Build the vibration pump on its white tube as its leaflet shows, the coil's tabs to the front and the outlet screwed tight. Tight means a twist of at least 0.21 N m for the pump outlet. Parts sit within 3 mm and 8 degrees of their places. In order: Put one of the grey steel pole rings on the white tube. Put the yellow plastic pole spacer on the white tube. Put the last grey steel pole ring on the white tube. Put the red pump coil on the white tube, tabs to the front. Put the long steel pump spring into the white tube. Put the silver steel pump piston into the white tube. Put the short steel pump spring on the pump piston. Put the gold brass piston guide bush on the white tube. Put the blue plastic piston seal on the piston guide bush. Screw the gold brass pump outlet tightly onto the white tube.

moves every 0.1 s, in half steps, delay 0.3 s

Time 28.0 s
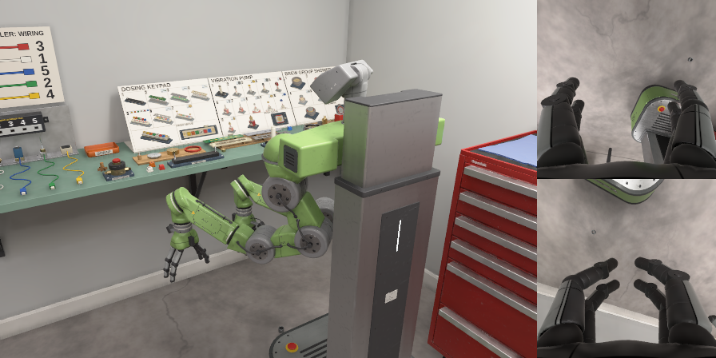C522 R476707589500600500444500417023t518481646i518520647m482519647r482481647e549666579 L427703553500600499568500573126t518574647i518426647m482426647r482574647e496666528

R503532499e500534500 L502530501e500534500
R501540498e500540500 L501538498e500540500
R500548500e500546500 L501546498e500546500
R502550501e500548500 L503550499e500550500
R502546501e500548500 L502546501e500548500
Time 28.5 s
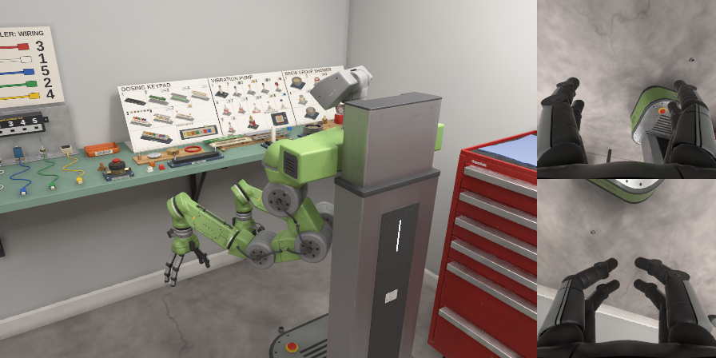C522 R476712589500600500444500417023t518481646i518520647m482519647r482481647e549671579 L428708553500600499568500573126t518574647i518426647m482426647r482574647e496672528

R503544499e500546500 L502544501e500546500
R501544498e500546500 L503546499e500546500
R500544500e500544500 L501544498e500546500
R502542501e500544500 L501542498e497544501
R503542499e500544500 L502542501e499544502
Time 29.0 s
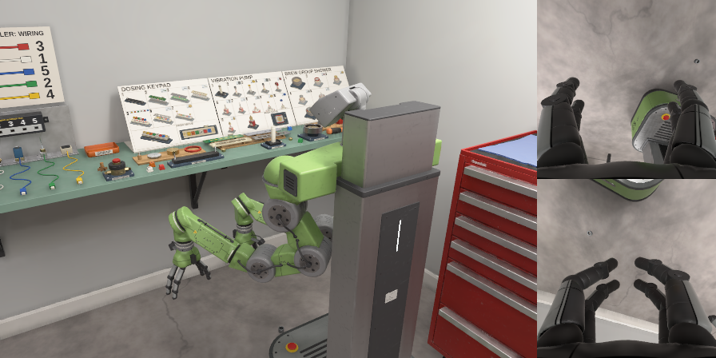C522 R476725589500600500444500417023t518481646i518520647m482519647r482481647e549684579 L428722553500600499568500573126t518574647i518426647m482426647r482574647e496684528

R503540499e500542500 L502540501e500542500
R500538500e498540499 L501536498e500540500
R500540500e500542500 L501538498e500542500
R502544501e500544500 L502544501e500544500
R503542499e500542500 L502542501e500542500
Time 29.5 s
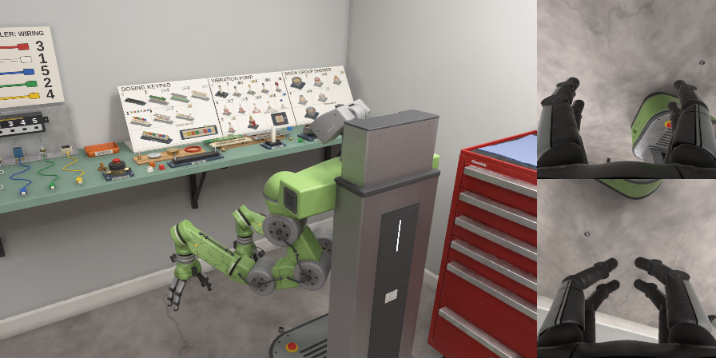C522 R476738589500600500444500417023t518481646i518520647m482519647r482481647e549696579 L428734553500600499568500573126t518574647i518426647m482426647r482574647e496696528

R501538498e500540500 L503536499e500540500
R501538498e500540500 L501538498e500540500
R502538501e500540500 L500538500e497540501
R502540501e500540500 L500538500e497540501
R500540500e500540500 L502538501e500542500
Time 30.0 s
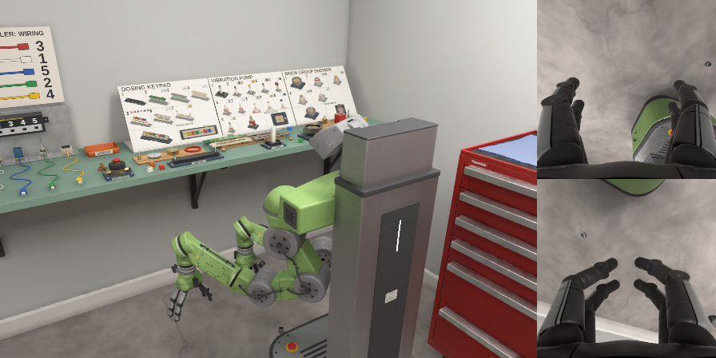C522 R476750589500600500444500417023t518481646i518520647m482519647r482481647e549709579 L428746553500600499568500573126t518574647i518426647m482426647r482574647e496710528

R501540498e500540500 L503540499e500542500
R501538498e500540500 L501538498e500540500
R502536501e500538500 L500536500e500538500
R502536501e500538500 L502536501e500538500
R500536500e500538500 L502536501e500538500
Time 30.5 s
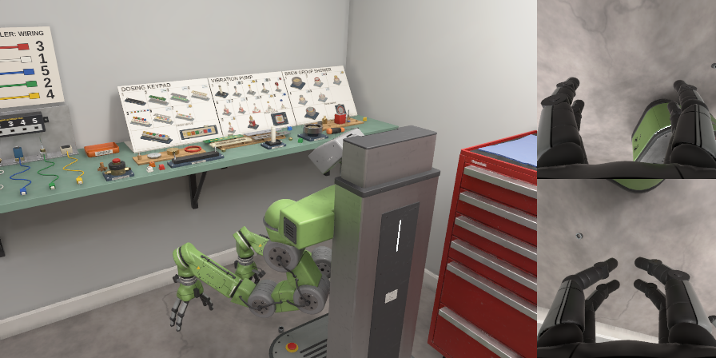C522 R476761589500600500444500417023t518481646i518520647m482519647r482481647e549720579 L428757553500600499568500573126t518574647i518426647m482426647r482574647e496721528

R501536498e498538499 L500536500e500538500
R501534498e500538500 L500534500e500536500
R502534501e500536500 L501534498e500536500
R502530501e500532500 L501530498e500534500
R500524500e498528499 L501522498e497528501
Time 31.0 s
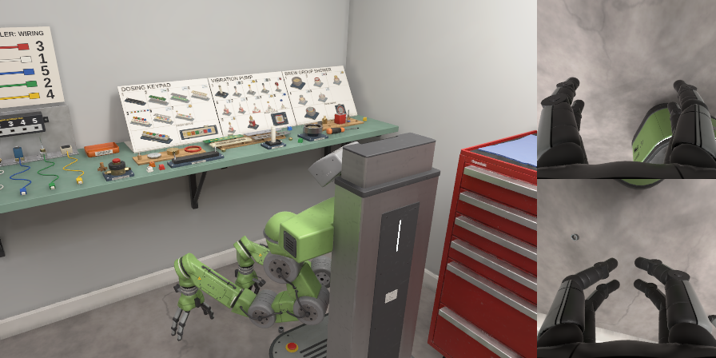C522 R476770589500600500444500417023t518481646i518520647m482519647r482481647e549729579 L428767553500600499568500573126t518574647i518426647m482426647r482574647e496729528

R500514500e497522501 L502514501e497520501
Re498510499
R501500498
hold
hold
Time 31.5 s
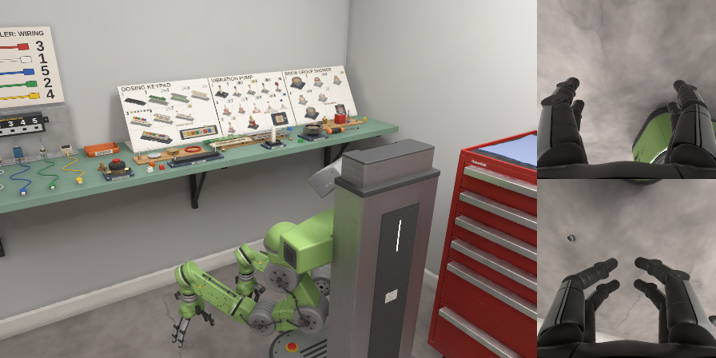C522 R476778589500600500444500417023t518481646i518520647m482519647r482481647e549737579 L428774553500600500568500573126t518574647i518426647m482426647r482574647e495737528

hold
R510510515t500498500i500502500m500503500r500497500
R523526533t500493500i500507500m500507500r500493500
R539546555m500507500r500493500
R550560572
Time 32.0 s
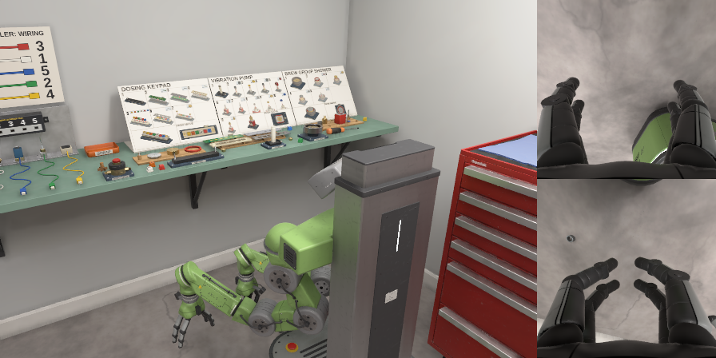C522 R476778589500600500444500417023t518481646i518520647m482519647r482481647e549737579 L428774553500600499568500573126t518574647i518426647m482426647r482574647e495737528

R557568583
R558570586
R559572584
R559574584
R557578583
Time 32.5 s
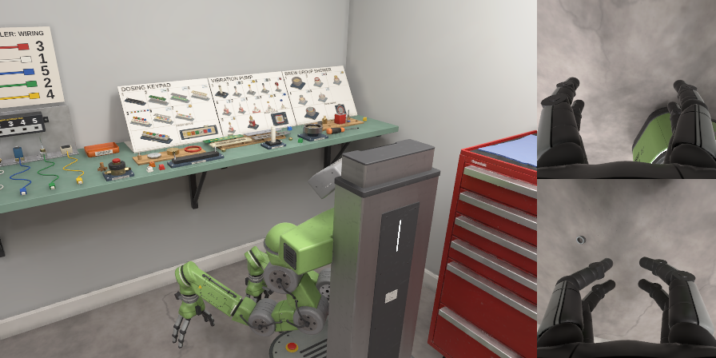C522 R488793608500600500444500417036t518474646i518526647m482526647r482474647e561748585 L428774553500600500568500573126t518574647i518426647m482426647r482574647e495737528

R552584576
R545590565
R537594554
R527590538
R517582523
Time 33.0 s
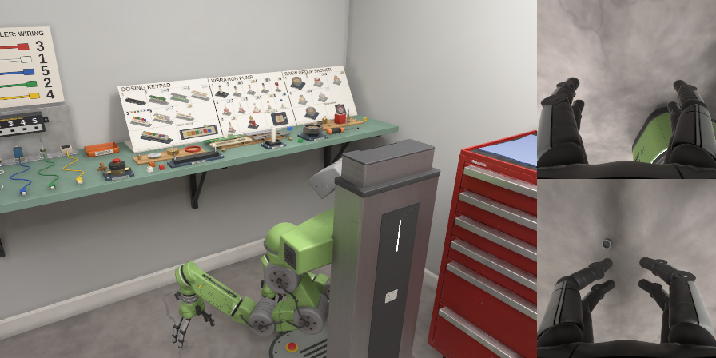C522 R502812628500600499444500417036t518474646i518526647m482526647r482474647e568754589 L428774553500600500568500573126t518574647i518426647m482426647r482574647e495737528

R508562511
R503540504
R499518502
hold
hold
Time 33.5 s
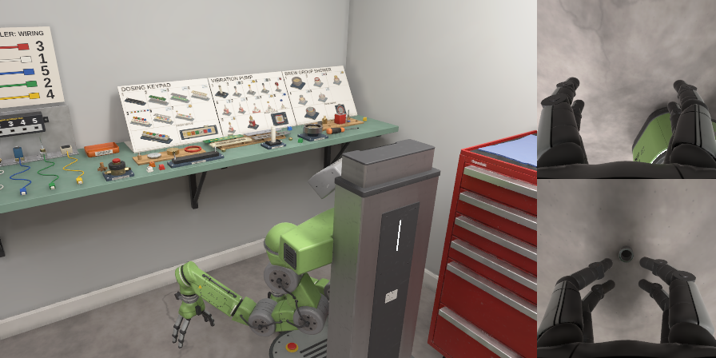C522 R508835637501600499444500417036t518474646i518526647m482526647r482474647e569758593 L428774553500600499568500573126t518574647i518426647m482426647r482574647e495737528

hold
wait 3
R499500502
hold
hold
hold
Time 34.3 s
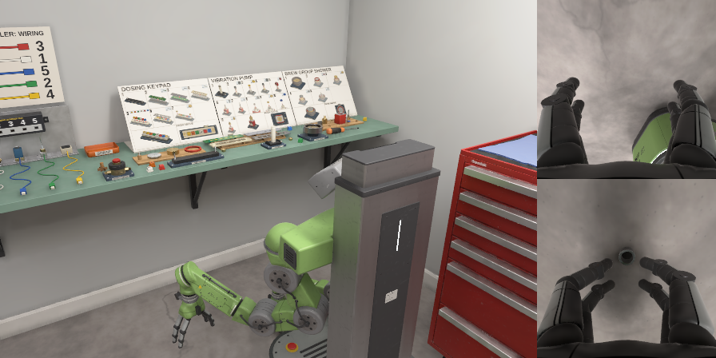C522 R508838637500600500444500417036t518474646i518526647m482526647r482474647e569758593 L428774553500600499568500573126t518574647i518426647m482426647r482574647e495737528

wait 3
R500498500
hold
R501502498
R499510497
R499518497
R501524498
R501526498
R500518500
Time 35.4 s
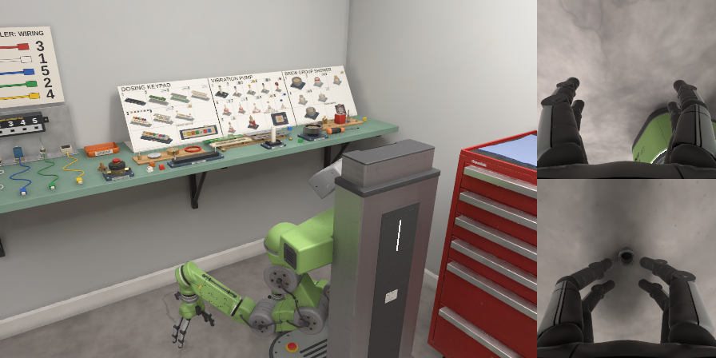C522 R508839637500600500444500417036t518474646i518526647m482526647r482474647e568758593 L428774553500600499568500573126t518574647i518426647m482426647r482574647e495737528

R500510500
hold
hold
Rt500502501i500497500m500497500r500502500
Rt500504501i500494500m500494500r500505500
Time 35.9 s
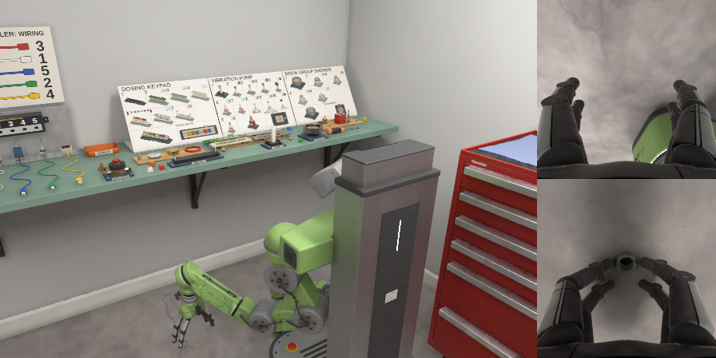C522 R508845637500600500444500417036t518474646i518526647m482526647r482474647e567759594 L428774553500600499568500573126t518574647i518426647m482426647r482574647e495737528

Rt500505500r500505500
Rt500505500i500495500m500495500r500505500
Rt500505498i500494498m500495498r500505498
Rt500508498i500489497m500490497r500510497
Rt500508497i500489496m500490497r500509497
R500490500r500507498
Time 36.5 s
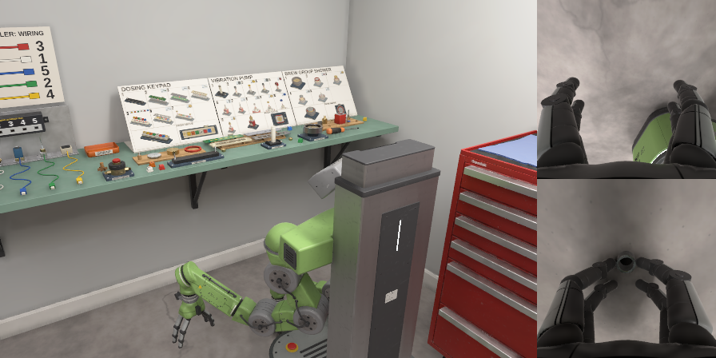C522 R508844637500600500444500417026t518479647i518521647m482520647r482479647e567759594 L428774553500600499568500573126t518574647i518426647m482426647r482574647e495737528

R500476500t500507498i500490497m500497499r500503499
R500450500t500505499i500493498m500502501r500499501
R501426498t500504499i500494498m500504501r500496501
R497406494t500503499i500496499m500505502r500495502
R491396488t500503499i500497499m500504501r500495501
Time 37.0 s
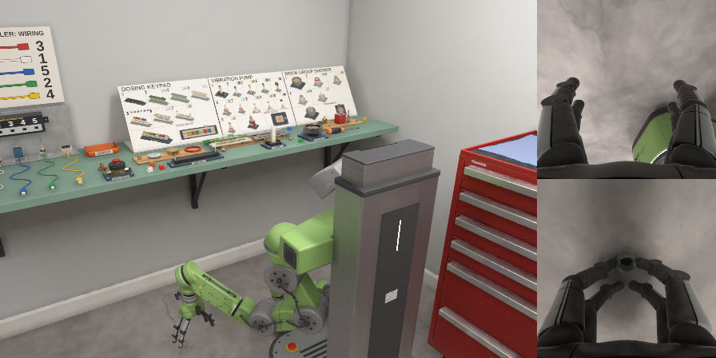C522 R508842637500600500444500417022t518481646i518519646m482510644r482489643e568759593 L428774553500600499568500573126t518574647i518426647m482426647r482574647e495737528

R480396473t500502499m500504501r500496501
R469404456i500497500r500497501
R460412444t500503499i500496499m500501500r500500501
R453418436t500506499i500492498m500496499r500504499
R451426431t500507498i500489496m500493498r500507498
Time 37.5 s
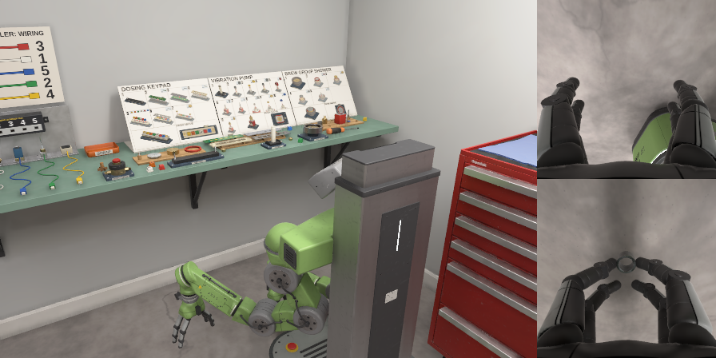C522 R505815633499600501444500417024t518480647i518520647m482516646r482483645e569755590 L428774553500600499568500573126t518574647i518426647m482426647r482574647e495737528

R449430427i500490497m500494498
R447432426t500505499i500492498m500499500r500501500
R447432426t500504499i500494498m500503501r500498501
R448432424t500503499i500495498m500504501r500496501
R449434425t500503499i500496499m500504501r500496501
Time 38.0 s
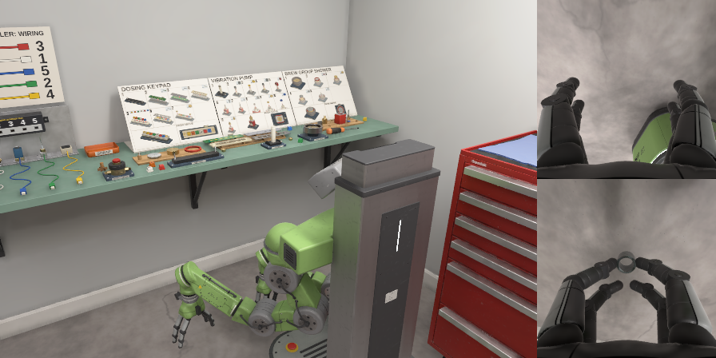C522 R494796617500600501444501417023t518481647i518519647m482511644r482488644e563750586 L428774553500600499568500573126t518574647i518426647m482426647r482574647e495737528

R452440433m500503501
R459446441t500502499i500497499r500497501
R469460456i500497499m500502501
R481474472
R491486486
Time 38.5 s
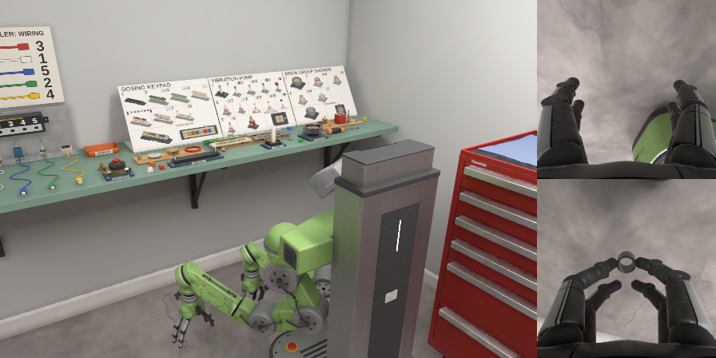C522 R480779597500600501444501417024t518480647i518520647m482515645r482484645e552740581 L428774553500600499568500573126t518574647i518426647m482426647r482574647e495737528

hold
hold
hold
hold
hold
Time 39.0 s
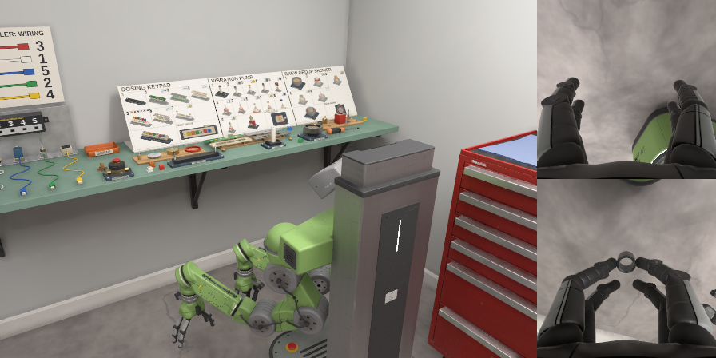C522 R475773590500600500444500417024t518480647i518520647m482517646r482482646e547735579 L428774553500600499568500573126t518574647i518426647m482426647r482574647e496737528

R500494500 L501494498
R500488500e500488500 L501486498e500490500
R501478498e500480500 L500478500e500480500
R503470499e500472500 L500470500e500472500
R502462501e500464500 L502462501e500466500
R500456500e499458502 L502454501e500458500
R500450500e497452501 L500448500e499452502
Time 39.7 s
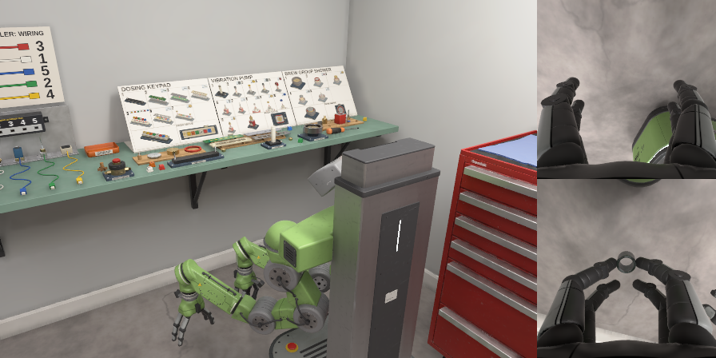C522 R475770590500600500444500417024t518480647i518520647m482517646r482482646e547733579 L428771553500600499568500573126t518574647i518426647m482426647r482574647e495735528

R501448498e500452500 L500448500e500450500
R503452499e500454500 L500452500e500454500
R502452501e500454500 L503454499e500456500
R502452501e500454500 L503452499e500454500
R500452500e498454499 L502452501e500454500
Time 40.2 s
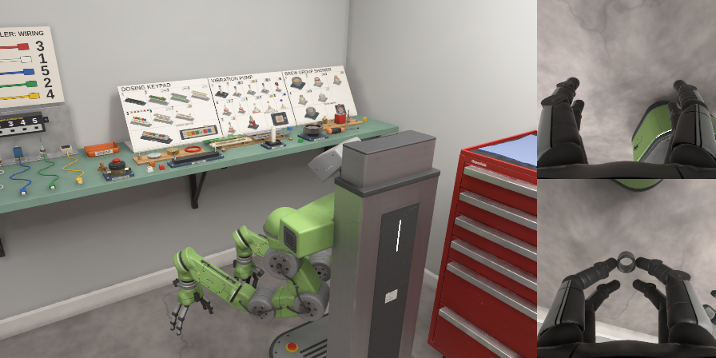C522 R475756590500600500444500417024t518480647i518520647m482517646r482482646e547718579 L427757553500600499568500573126t518574647i518426647m482426647r482574647e495720528

R501454498e498456499 L500454500e497456501
R501458498e500458500 L500458500e498460499
R502458501e500458500 L501458498e500458500
R502454501e500456500 L503454499e500456500
R501452498e498456499 L502452501e500456500
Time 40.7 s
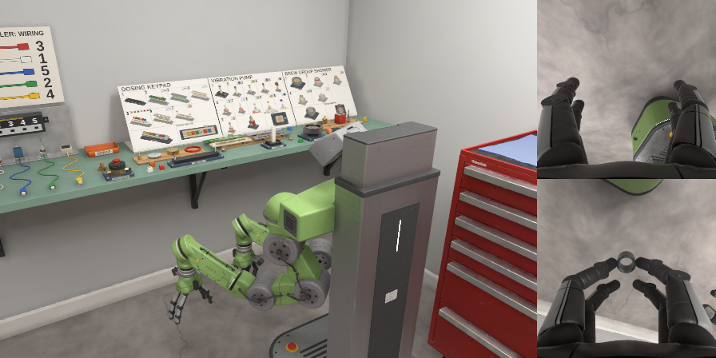C522 R475744590500600500444500417024t518480647i518520647m482517646r482482646e547706579 L427745553500600499568500573126t518574647i518426647m482426647r482574647e495708528

R501456498e498458499 L502456501e499458502
R502460501e500460500 L500460500e500462500
R502458501e500458500 L501458498e500460500
R500456500e500456500 L501454498e500458500
R501454498e498456499 L503454499e500456500
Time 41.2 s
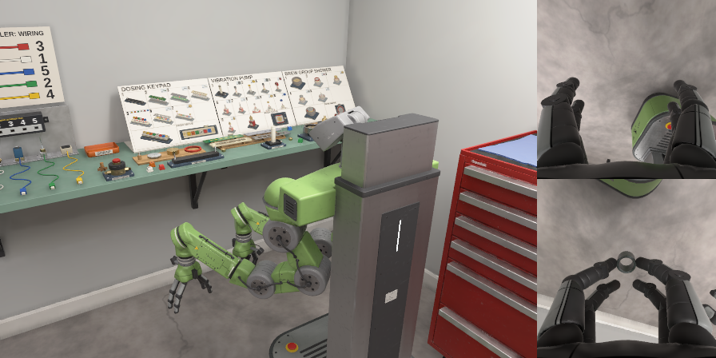C522 R475733590500600500444500417024t518480647i518520647m482517646r482482646e547697579 L428734553500600499568500573126t518574647i518426647m482426647r482574647e495699528

R503456499e500458500 L502456501e499458502
R503456499e500458500 L502458501e497458501
R502458501e500460500 L500458500e499460502
R500460500e498462499 L501460498e500462500
R500460500e498462499 L503458499e500462500
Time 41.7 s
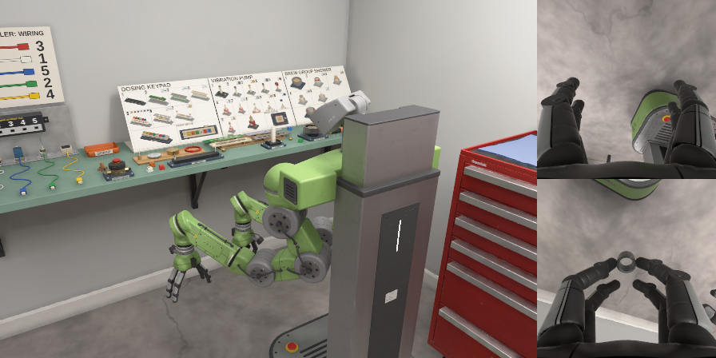C522 R475721590500600500444500417024t518480647i518520647m482517646r482482646e547685579 L428723553500600499568500573126t518574647i518426647m482426647r482574647e495687528

R503460499e500460500 L503458499e500462500
R503460499e500460500 L500458500e497460501
R503460499e500460500 L500460500e497460501
R500460500e498462499 L502462501e500462500
R500466500e498466499 L503466499e500468500
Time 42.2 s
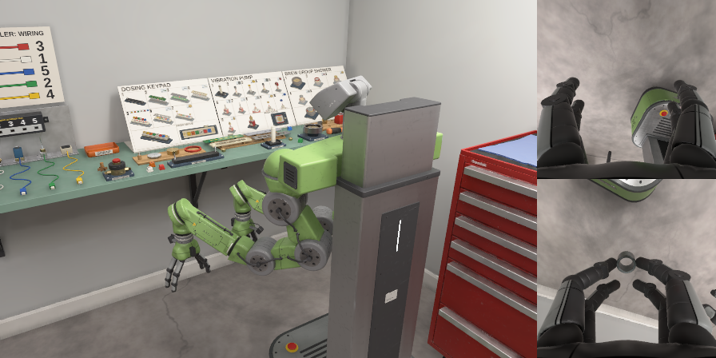C522 R475711590500600500444500417024t518480647i518520647m482517646r482482646e547674579 L428712553500600499568500573126t518574647i518426647m482426647r482574647e496677528

R503472499e500472500 L503472499e500474500
R503482499e503480499 L501482498e500482500
R503490499e500490500 L503490499e500490500
hold
Re500498500 Le500500500
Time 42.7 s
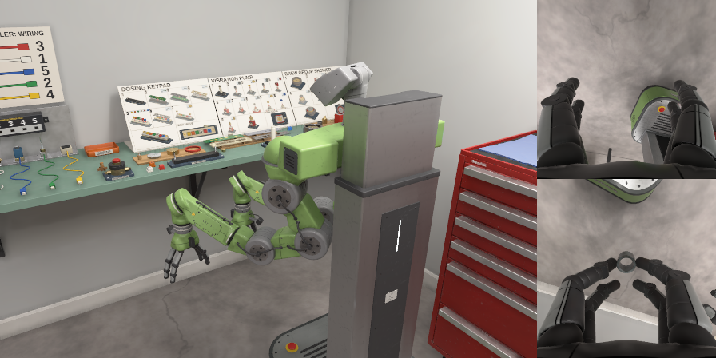C522 R475702590500600500444500417024t518480647i518520647m482517646r482482646e547665579 L427703553500600500568500573126t518574647i518426647m482426647r482574647e496667528

L500498500
hold
hold
R500496500e498498499 L503494499e500496500
R500490500e498492499 L503490499e500492500
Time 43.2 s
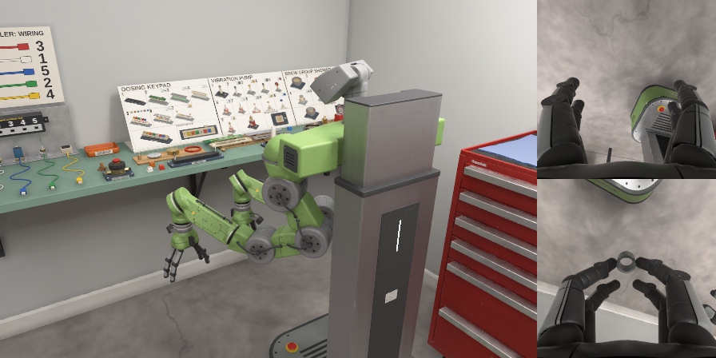C522 R475702590500600500444500417024t518480647i518520647m482517646r482482646e547664579 L427703553500600499568500573126t518574647i518426647m482426647r482574647e495666528

R503482499e500484500 L503484499e500486500
R503476499e500478500 L503476499e500478500
R503472499e500474500 L503470499e500472500
R500464500e497470501 L500464500e497468501
R500458500e497464501 L500458500e497464501
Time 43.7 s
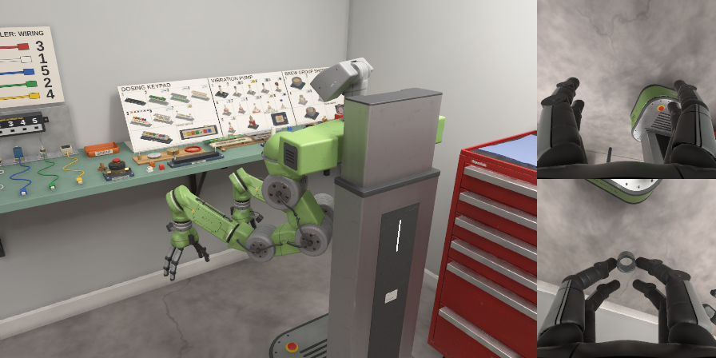C522 R475699590500600500444500417024t518480647i518520647m482517646r482482646e547662579 L428701553500600499568500573126t518574647i518426647m482426647r482574647e496664528

R503458499e497462501 L501458498e497462501
R503460499e500462500 L503460499e500462500
R503460499e500462500 L503460499e500462500
R503460499e498462499 L502460501e499464502
R502462501e498464499 L502462501e497464501
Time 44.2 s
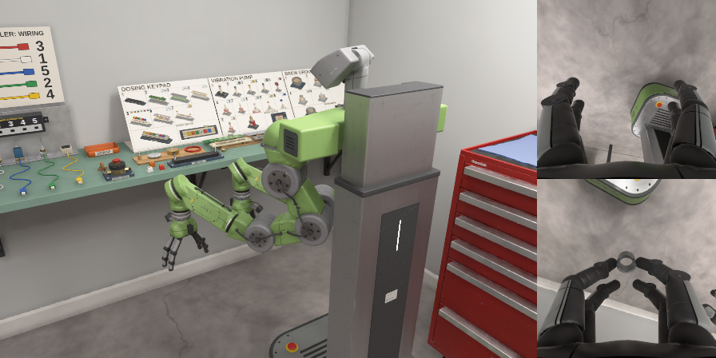C522 R475690590500600500444500417024t518480647i518520647m482517646r482482646e547653579 L427691553500600499568500573126t518574647i518426647m482426647r482574647e495655528

R500466500e497464501 L502464501e500466500
R501462498e498462499 L503462499e500464500
R503462499e500464500 L503462499e500464500
R503462499e500466500 L503462499e498464499
R503464499e500464500 L503464499e497466501
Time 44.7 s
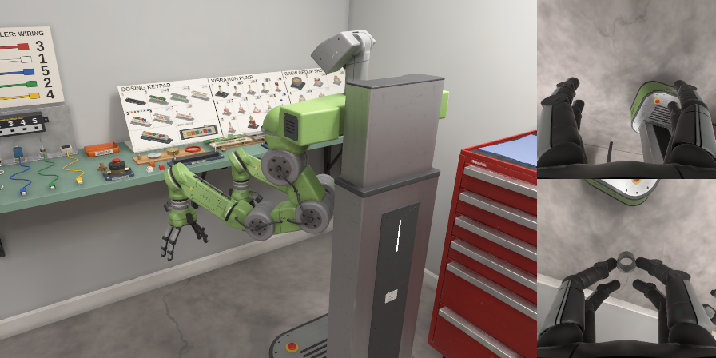C522 R475680590500600500444500417024t518480647i518520647m482517646r482482646e547643579 L427681553500600499568500573126t518574647i518426647m482426647r482574647e495645528

R503462499e500462500 L501462498e497464501
R503462499e498464499 L501462498e497464501
R502464501e497466501 L502464501e499466502
R502464501e497466501 L502464501e500466500
R503466499e498466499 L503464499e500466500
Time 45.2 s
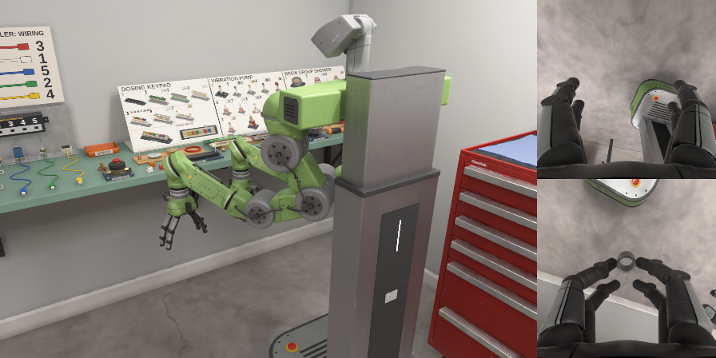C522 R475669590500600500444500417024t518480647i518520647m482517646r482482646e547631579 L427670553500600499568500573126t518574647i518426647m482426647r482574647e495633528

R501462498e498464499 L503462499e500466500
R503464499e498464499 L503464499e497466501
R503462499e500464500 L503462499e497464501
R503464499e500466500 L503464499e500466500
R503466499e497466501 L503466499e500468500
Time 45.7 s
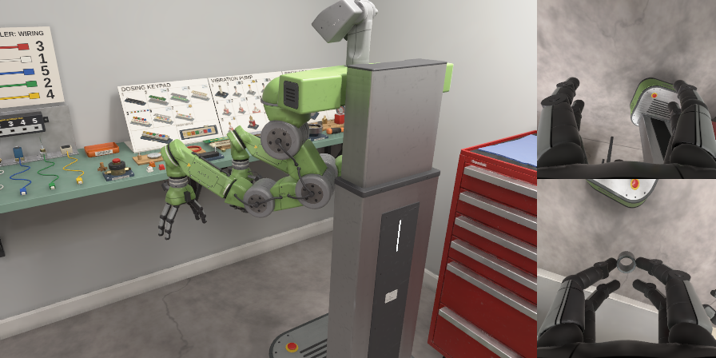C522 R475659590500600500444500417024t518480647i518520647m482517646r482482646e547622579 L427660553500600499568500573126t518574647i518426647m482426647r482574647e495624528

R503468499e497468501 L503468499e497468501
R502466501e497468501 L500466500e497468501
R502466501e497468501 L500466500e497468501
R503466499e498468499 L503466499e500468500
R503468499e498468499 L503466499e500470500
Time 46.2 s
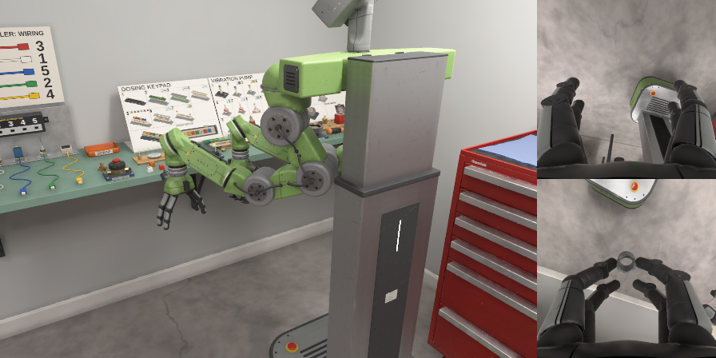C522 R475651590500600500444500417024t518480647i518520647m482517646r482482646e547615579 L427652553500600499568500573126t518574647i518426647m482426647r482574647e496617528

R503468499e498468499 L503466499e500470500
R503468499e498468499 L503468499e500470500
R501466498e498468499 L503468499e500470500
R503466499e498468499 L503468499e497470501
R503468499e500468500 L503468499e497470501
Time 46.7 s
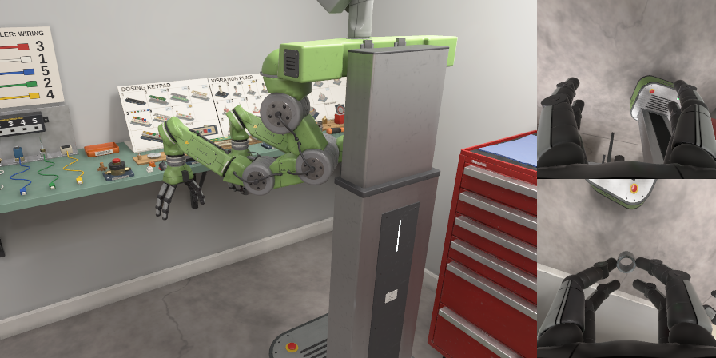C522 R475643590500600500444500417024t518480647i518520647m482517646r482482646e547606579 L427644553500600499568500573126t518574647i518426647m482426647r482574647e495608528

R503468499e500470500 L503468499e500470500
R503468499e497470501 L503468499e500470500
R503468499e497470501 L503468499e497470501
R503470499e497470501 L503468499e497470501
R503468499e497468501 L503466499e497468501
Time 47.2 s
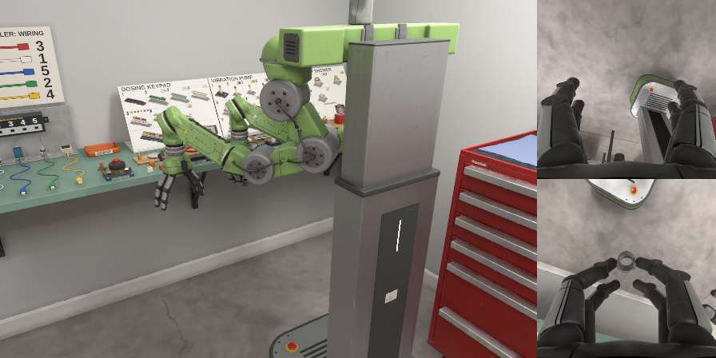C522 R475634590500600500444500417024t518480647i518520647m482517646r482482646e547598579 L427635553500600499568500573126t518574647i518426647m482426647r482574647e496600528

R503468499e498468499 L503468499e499470502
R503466499e497468501 L503468499e497470501
R503468499e497470501 L503468499e497470501
R503468499e497470501 L503468499e497470501
R503470499e500472500 L503470499e500470500
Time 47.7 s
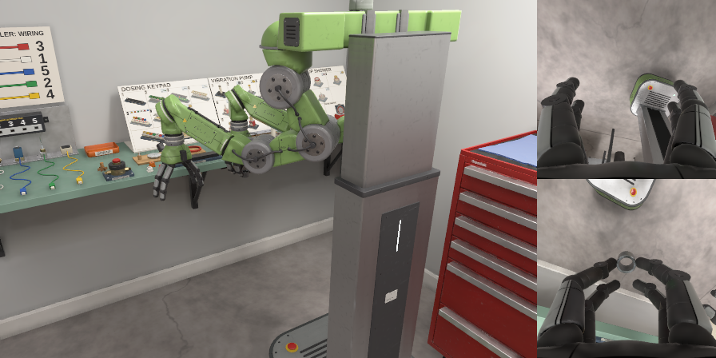C522 R475626590500600500444500417024t518480647i518520647m482517646r482482646e547589579 L427627553500600499568500573126t518574647i518426647m482426647r482574647e496591528

R503470499e498470499 L503470499e500470500
R503468499e497468501 L503468499e497470501
R503468499e497468501 L503468499e497472501
R503470499e497470501 L503470499e497472501
R503470499e497472501 L503470499e500470500
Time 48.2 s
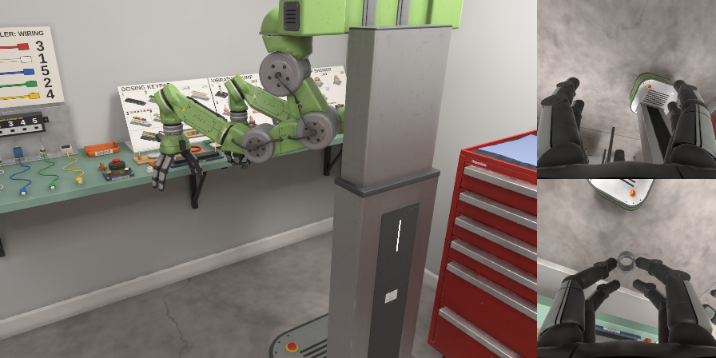C522 R475617590500600500444500417024t518480647i518520647m482517646r482482646e547580579 L427618553500600499568500573126t518574647i518426647m482426647r482574647e496582528

R503470499e500470500 L503470499e500470500
R503468499e499468502 L503468499e500470500
R503468499e500468500 L503466499e499470502
R503466499e497468501 L503466499e497470501
R503468499e500470500 L503470499e499472502
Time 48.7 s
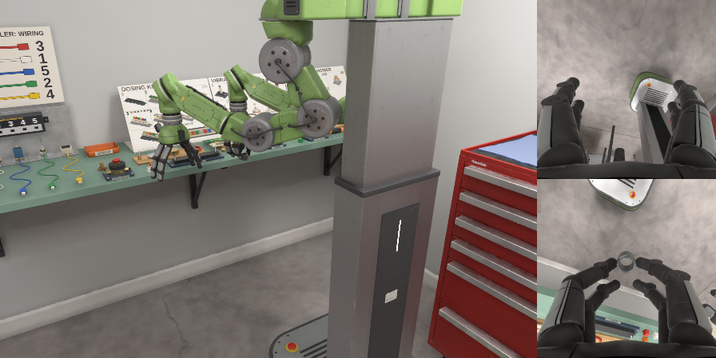C522 R475610590500600500444500417024t518480647i518520647m482517646r482482646e547573579 L427611553500600500568500573126t518574647i518426647m482426647r482574647e496575528

R503474499e500474500 L503474499e500476500
R503482499e500480500 L503482499e500482500
R503488499e500488500 L503488499e500488500
Le497496501
Re500498500 Le500500500
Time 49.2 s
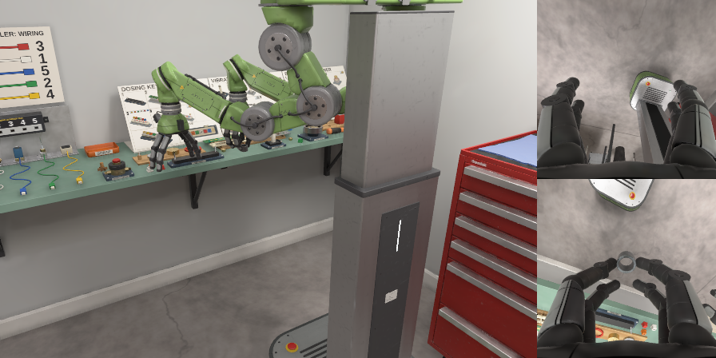C522 R475602590500600500444500417024t518480647i518520647m482517646r482482646e547564579 L427603553500600500568500573126t518574647i518426647m482426647r482574647e496567528

hold
hold
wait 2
B504496500
B511489500
B518482501
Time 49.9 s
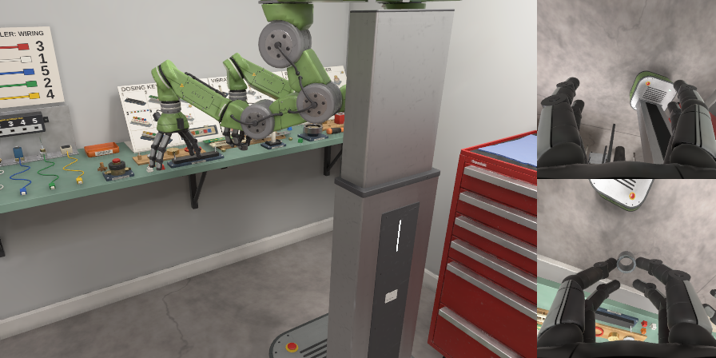C522 R475602590500600500444500417024t518480647i518520647m482517646r482482646e547564579 L427603553500600499568500573126t518574647i518426647m482426647r482574647e496566528

R506500510 B524476501
B529471500
B534466500
B539461501
B543457501
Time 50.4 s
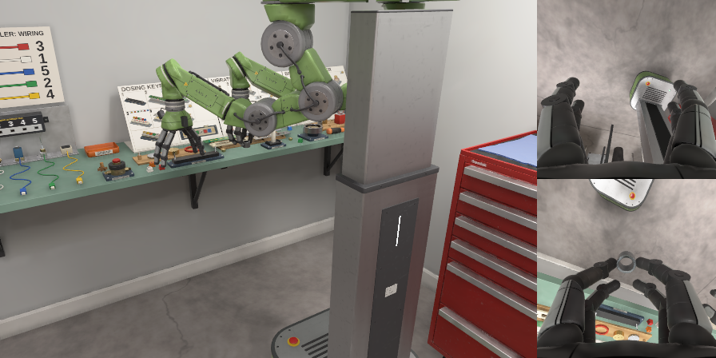C522 R477601598500600501444500417024t518480647i518520647m482517646r482482646e550564589 L430603561500600500568500573126t518574647i518426647m482426647r482574647e498566538

B546454501
B548453501
B548452501
B548451500
B548451501
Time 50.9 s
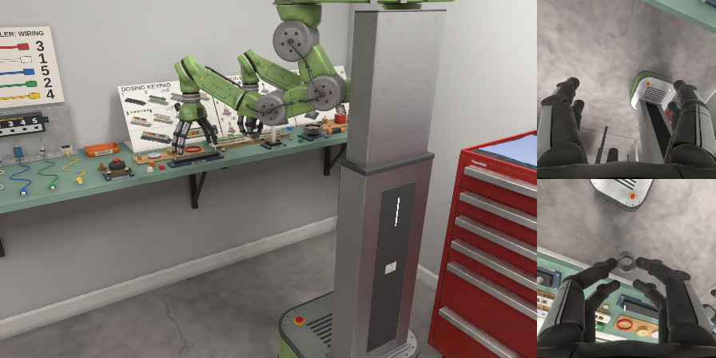C522 R485602628500600500445500417024t518480647i518520647m482517646r482482646e557564618 L438603591500600500568500574126t518574647i518426647m482426647r482574647e506566567

B547453501
B544457501
B541460500
B536464500
B531468501
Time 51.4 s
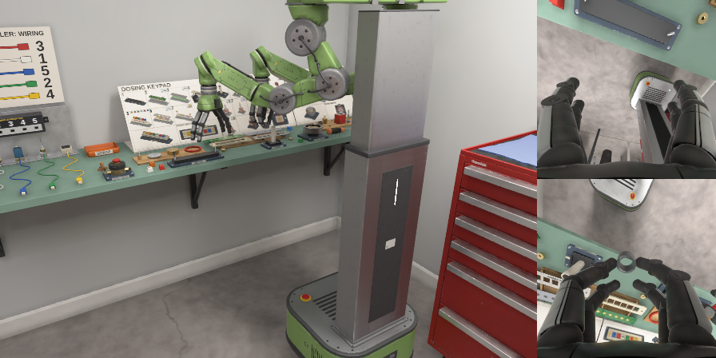C522 R495602668500600500445500417024t518480647i518520647m482517646r482482646e568564660 L448603630500600499567500574126t518574647i518426647m482426647r482574647e517566609

B526474501
B520480500
B513487500
B506493500
hold
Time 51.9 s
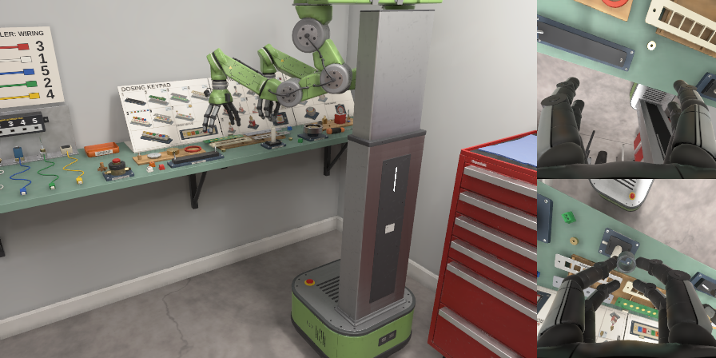C522 R500602690500600500445500416024t518480647i518520647m482517646r482482646e573564679 L454603653500600499567500574126t518574647i518426647m482426647r482574647e522566628

hold
hold
hold
hold
hold
